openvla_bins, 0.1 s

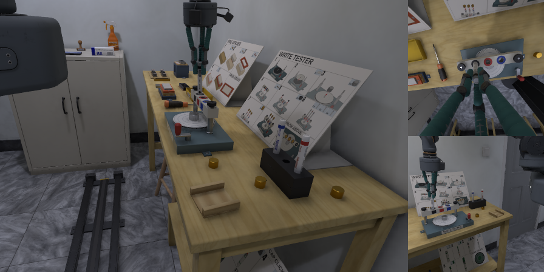R -13 -219 825, -1 88 48, 74 33 -59, 15. Base. Camera 348, 6 -91 -42

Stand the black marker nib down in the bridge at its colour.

129 131 132 122 126 131 20 128 128 128
